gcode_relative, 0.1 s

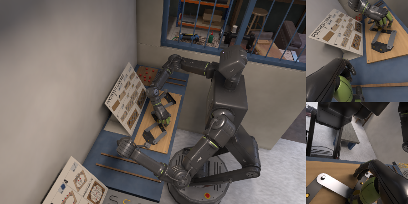R 350 19 836, 0 0 -100, -79 61 0, 44, tips 13 12 125, 24 71 125, 7 71 125, -10 40 66, -21 40 59. L 489 339 920, 0 0 -100, -38 93 0, 18, tips 17 -24 106, 17 -70 108, 6 -43 74, -10 -40 66, -21 -39 60. Base. Camera 270 936 1950, 12 -69 -71, -98 -21 4

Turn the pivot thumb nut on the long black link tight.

T1 G91 G1 X1.9 Y8.9 Z-0.1 A0.0 B0.0 C0.0 S29.4
T1 M100 (thumb) 0.1 2.1 0.1
T2 G91 G1 X0.1 Y-0.3 Z0.1 A0.0 B0.0 C0.0 S17.8
M100 (base) -0.2 -0.3 0.0
